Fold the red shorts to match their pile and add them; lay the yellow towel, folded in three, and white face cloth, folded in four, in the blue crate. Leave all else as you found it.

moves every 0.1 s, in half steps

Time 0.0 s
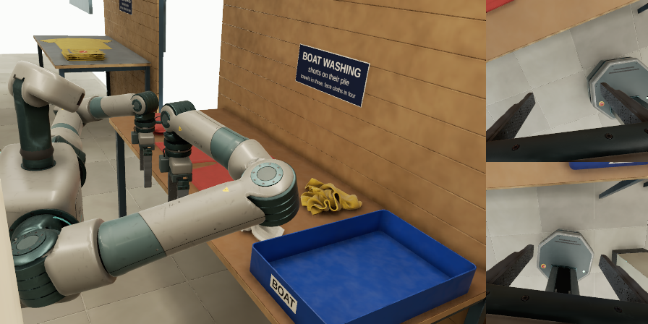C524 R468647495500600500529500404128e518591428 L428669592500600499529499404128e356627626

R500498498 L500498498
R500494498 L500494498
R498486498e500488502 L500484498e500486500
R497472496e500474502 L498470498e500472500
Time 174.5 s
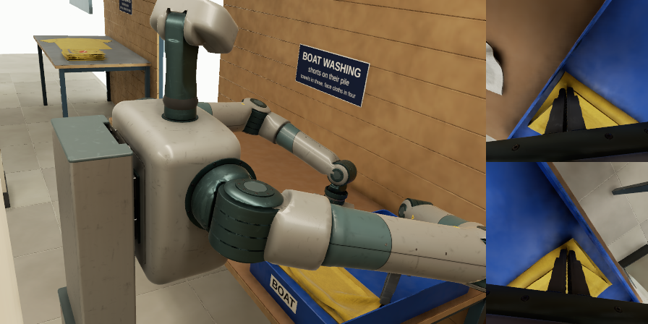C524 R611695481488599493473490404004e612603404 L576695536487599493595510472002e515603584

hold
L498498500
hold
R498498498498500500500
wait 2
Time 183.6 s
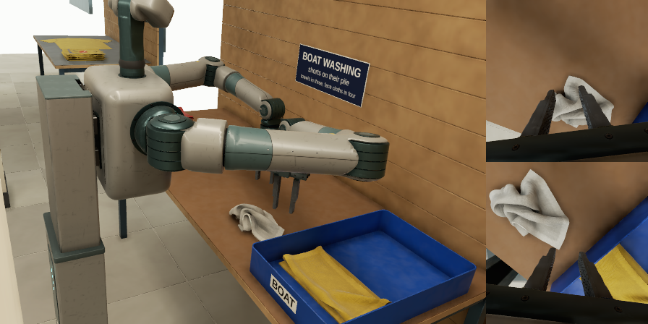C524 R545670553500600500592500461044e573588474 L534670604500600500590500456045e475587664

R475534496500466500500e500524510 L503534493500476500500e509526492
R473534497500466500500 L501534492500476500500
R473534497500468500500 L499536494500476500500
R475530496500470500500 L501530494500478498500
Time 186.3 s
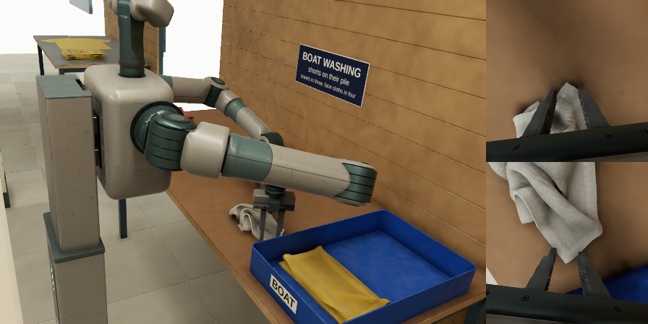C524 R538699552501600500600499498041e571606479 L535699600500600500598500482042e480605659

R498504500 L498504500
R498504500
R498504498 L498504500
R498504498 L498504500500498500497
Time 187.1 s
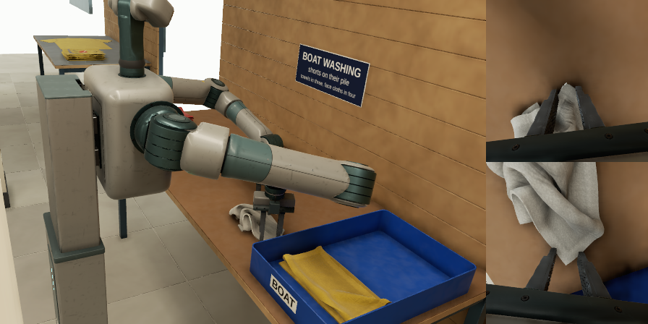C524 R538701552501600500600499498034e571607479 L535701600500600500599500483034e480606659

R498504498 L498502500
R498504498 L498502500
R498504498500500500493 L498502500500500498493
hold
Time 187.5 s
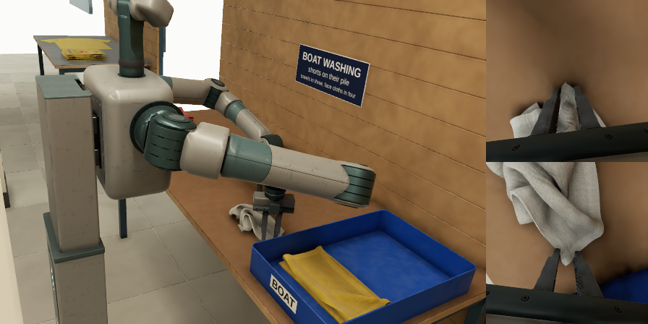C524 R538701552501600500600499498027e571608479 L535701600500600500599500483028e479607659

L498504500
hold
R500504498500500500493 L498502500500500502493
hold
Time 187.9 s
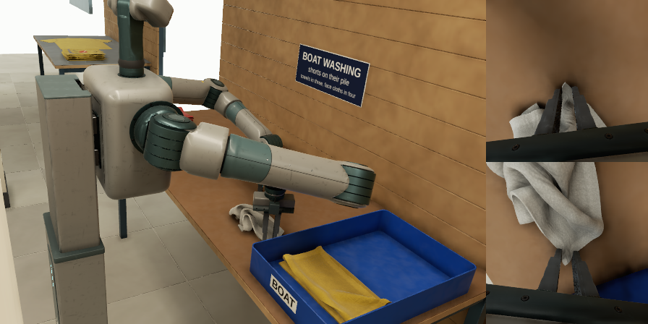C524 R538701552501600501600499498020e571608479 L535701600500600500599500483021e479607659

hold
hold
R500502498498500500493 L498504498502500500492
hold
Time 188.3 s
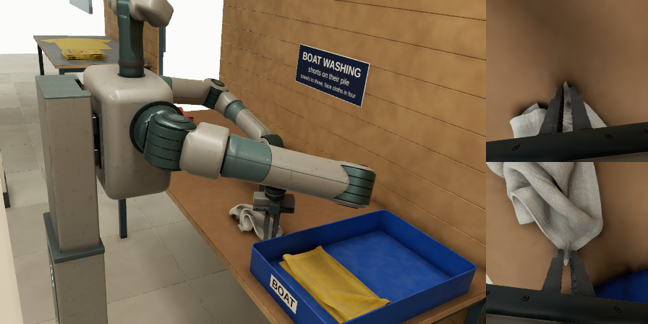C524 R538701552500600501600500498013e571608479 L535701600500600500599500483013e479607659

R498504498
L496502499
R498504498500500500495 L496502499500500500495
hold
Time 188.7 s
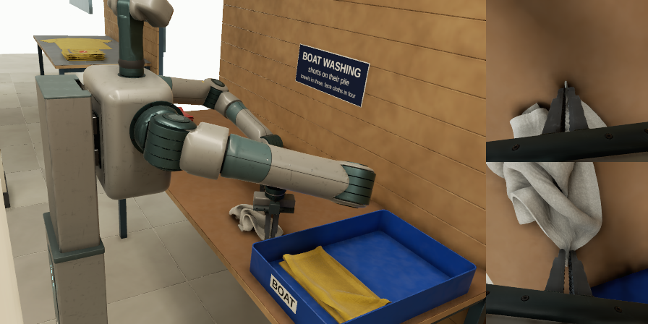C524 R538701552500600500600500498008e571608479 L535701600500600501599500483007e480607658

R498502498
L498504500
R500504498500500500495 L498504500500500500495
hold
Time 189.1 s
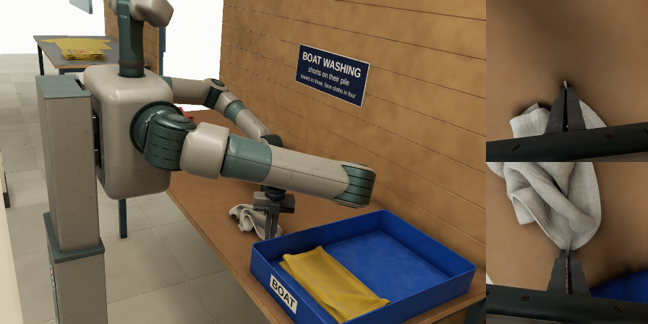C524 R538701552500600501600500498004e571608479 L535701600500600501599500483003e479607659

hold
L498502498
R498502498
hold
R498504498 L496504501
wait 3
R498484498 L498484500500504502500
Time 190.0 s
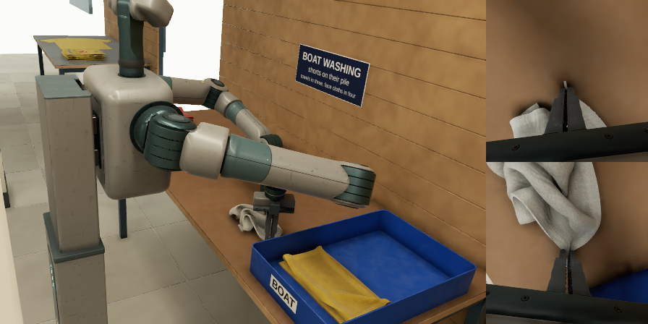C524 R538701552500600501600500498004e571608479 L535701600501600500599499483003e479607659

R495464497 L500464502498510502500
R493442497498502500500 L505442503498516502500
R491428496 L509428504498522500500
R487426496498504498500 L511426504500528500500
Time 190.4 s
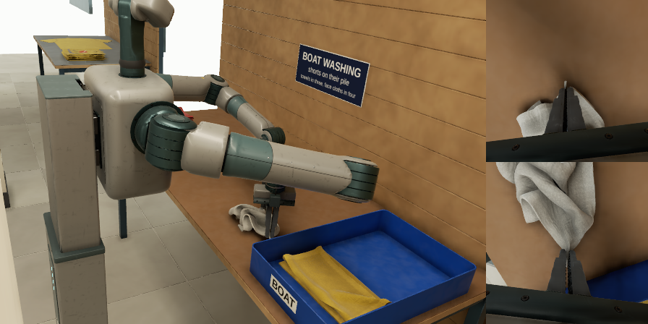C524 R537693552500600500600500498004e572603478 L536693601499600500597500474002e479602660

R487430498 L515430505500530500500
R486436501500506500500 L519436505500532500500e513456494
R486440502 L521440506500532500500
R484444503500506500500 L523442504500534500500
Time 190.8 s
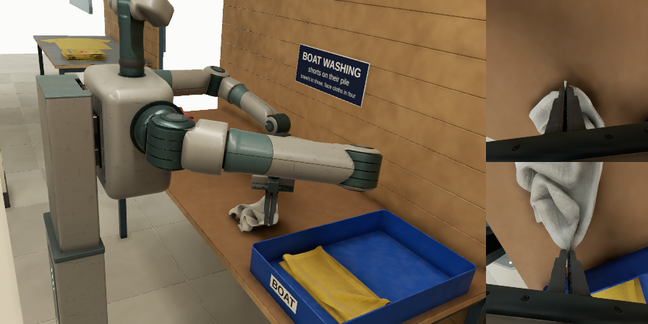C524 R535681552500600500600500495004e573596479 L540681602500600500590500456002e480594660

R484444503498506500500 L523446504500534500500
R483446505498506500500 L525446504500532500500
R485448507 L525448504500532500500
R483450507500504500500 L525450504502532500500
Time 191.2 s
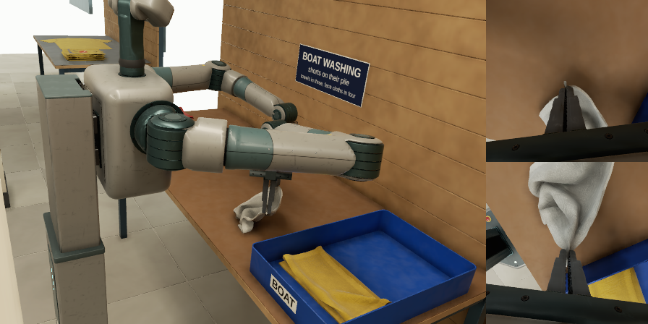C524 R532671553500600499600500491004e573590481 L545671603499600499579500439002e482588659

R485450505500506500500 L522450500502534500500
R485450505500506500500 L522450500500532500500
R485452505500506500500 L522450498500532500500
R485452509500506500500e498466513 L522452498500532500500
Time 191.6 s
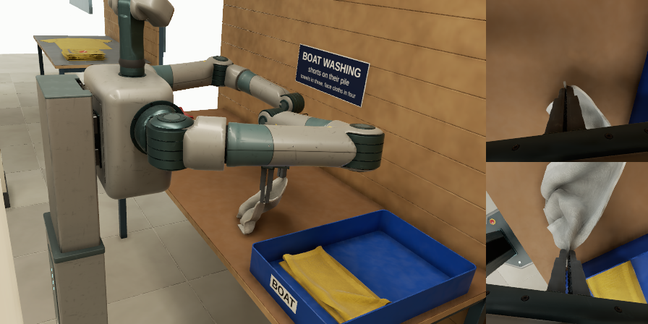C524 R530663554501600500599499488004e573584483 L549663603499600500565500424002e484584657

R485452509500506500500e497468515 L522452496500534500500
R485454509500506500500e498468511 L521454494500534500500
R485456509500506500500e498472511 L521454494500532498500
R483456509500506500500e498472511 L521456490500532498500
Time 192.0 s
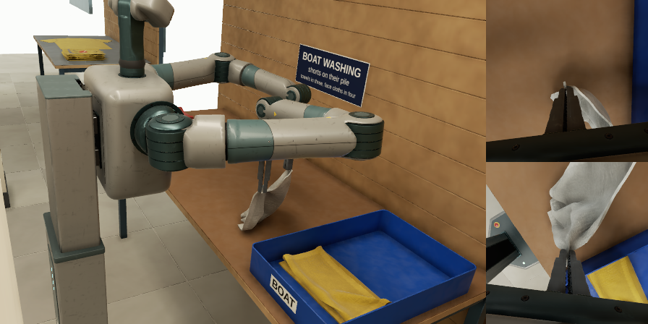C524 R528654556501600500599499485004e572578485 L553655602499600500548500412002e486580654

R483456509500506500500e496472513 L523454490500532500500
R484456511500508500500 L523456490502532500500
R484456511 L523456490500532500500
R484456513500506500500 L520456488500532500500
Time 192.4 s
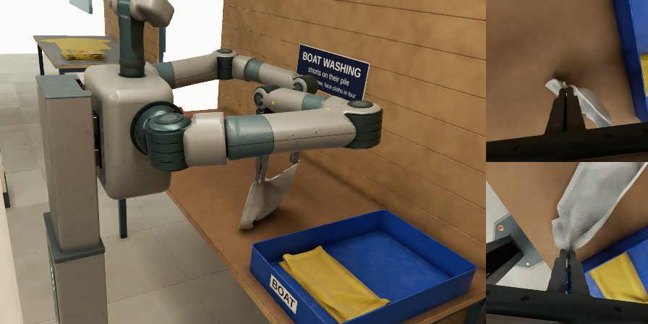C524 R525647558500600500598500481004e571573488 L558647601499600500529500404002e489576651

R486454513500506500500 L520454486500534500500
R486452513500508500500 L518452487500534498500e516476477
R486452513 L518452487500532498500e518474474
R484450513500506500500 L518450485500532500500
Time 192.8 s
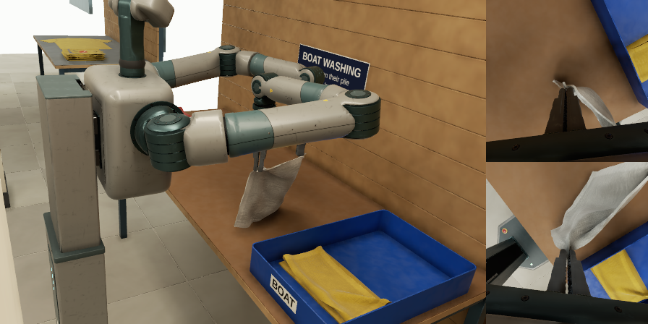C524 R523638560500600500597499477004e570567491 L562639598499600500508500400002e491572647

R484450515500506500500 L518448485500532500500
R487448517500506500500 L515448483500534500500
R487448517500506500500 L515448483502532498500
R487448517e488464514 L515448483502530498500
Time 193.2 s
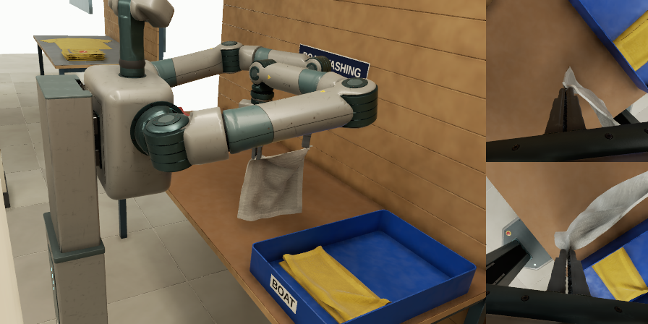C524 R521629563500600500597499474004e568561494 L565630595499600500488500401002e494567642

R486452515500504500500 L513452481500528500500
R488462512500504500500 L509462484500522500500
R492472510 L506472489500516500500
R495484505 L503482493500510500500
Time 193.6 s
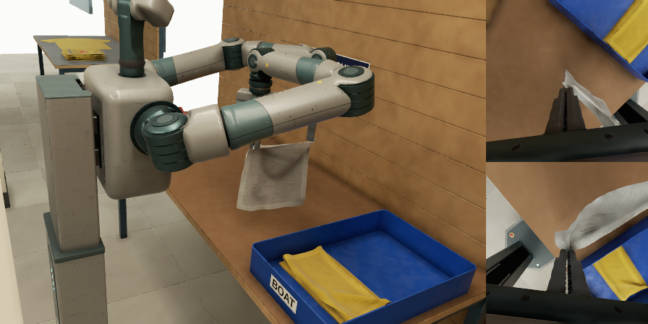C524 R519622566500600500596499472004e566556496 L567622593499600500474500404002e496564638

hold
hold
hold
hold
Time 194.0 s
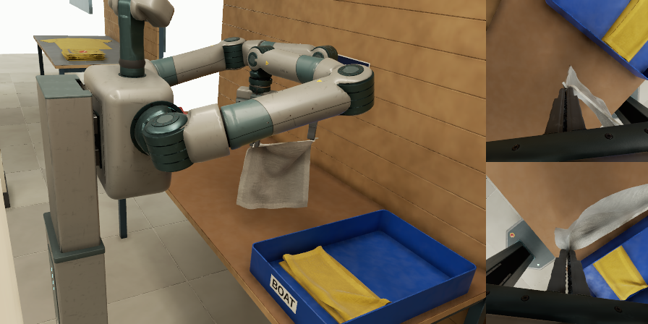C524 R519622566500600499596500472004e566555497 L568621592499600500472500404002e496564638

hold
hold
hold
hold
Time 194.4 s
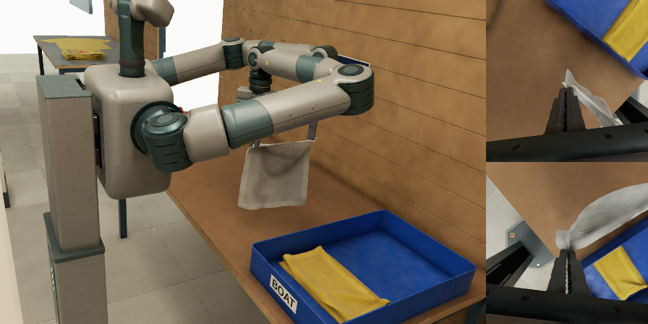C524 R519622566500600499596499472004e566555497 L568621592499600500472500404002e496564638

hold
hold
hold
hold
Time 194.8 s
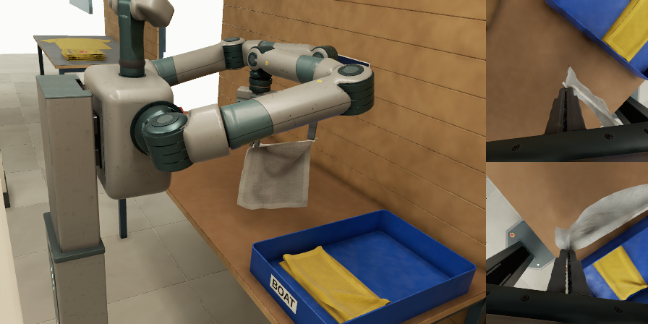C524 R519622566500600499596500472004e566555497 L568622592499600500472500404002e496564638

hold
hold
hold
hold
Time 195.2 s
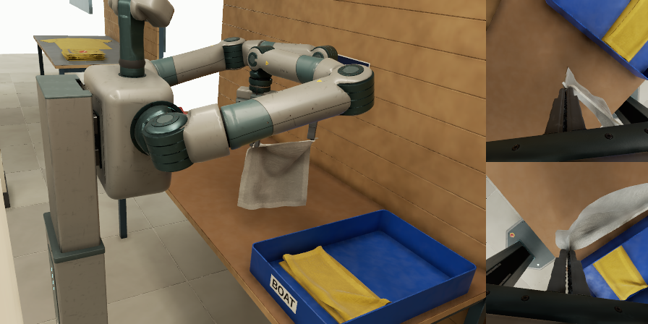C524 R519622566500600499596500472004e566555497 L568622592499600500472500404002e496564638

hold
hold
hold
hold
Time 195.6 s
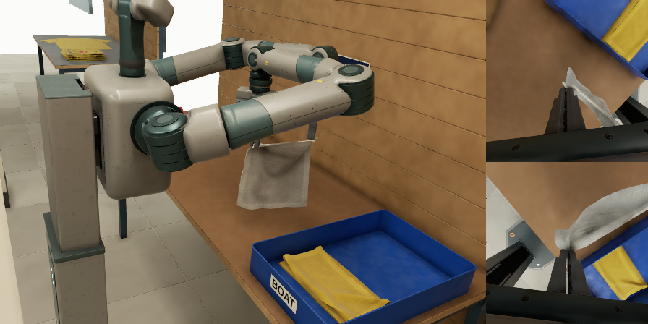C524 R519622566500600499596500472004e566555497 L568622592499600500472500404002e496564638

hold
hold
hold
hold
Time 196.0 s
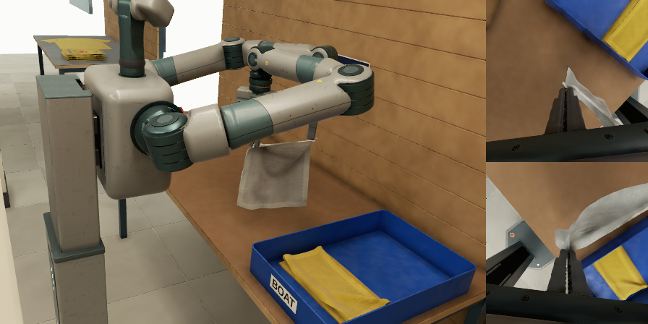C524 R519622566500600499596500472004e566555497 L568622592499600500472500404002e496564638

hold
hold
hold
R499508496 L499508496
R501518492 L501520494
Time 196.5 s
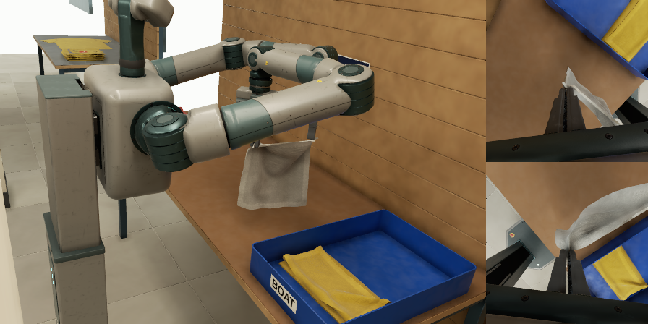C524 R519622566500600500596499472004e566556496 L568622592499600500472500404002e496564638

R502532489 L503534491
R504540489 L504540491500500498500
R503544491 L505542493
R501542492 L501542496e506522499
